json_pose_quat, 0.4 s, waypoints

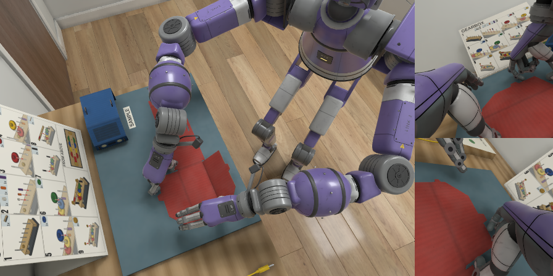R 649 -181 812, -8 -1 -100, 99 6 -8, 34, tips 15 13 109, 15 81 111, 6 43 74, -10 40 66. L 673 -34 846, 22 -43 -87, -77 48 -43, 94, tips 15 3 123, 21 -106 124, 4 -106 125, -13 -107 122. Base. Camera 825 125 1671, -37 -30 -88, -60 80 -2
{"right": {"position": [0.649, -0.181, 0.812], "rotation": [0.027, -0.686, -0.726, 0.032], "gripper": 0.034, "thumb": [0.015, 0.013, 0.109], "index": [0.015, 0.081, 0.111], "middle": [0.006, 0.043, 0.074], "ring": [-0.010, 0.040, 0.066]}, "left": {"position": [0.673, -0.034, 0.846], "rotation": [0.004, 0.447, -0.859, 0.251], "gripper": 0.094, "thumb": [0.015, 0.003, 0.123], "index": [0.021, -0.106, 0.124], "middle": [0.004, -0.106, 0.125], "ring": [-0.013, -0.107, 0.122]}, "base": [0.000, 0.000, 0.000]}

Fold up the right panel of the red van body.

{"right": {"position": [0.649, -0.180, 0.816], "rotation": [0.026, -0.686, -0.726, 0.028], "thumb": [0.016, 0.013, 0.109], "index": [0.015, 0.080, 0.110], "middle": [0.006, 0.044, 0.075]}, "left": {"position": [0.674, -0.035, 0.832], "rotation": [0.003, 0.446, -0.857, 0.256], "gripper": 0.096, "thumb": [0.013, 0.007, 0.123]}, "base": [0.000, 0.000, 0.001]}
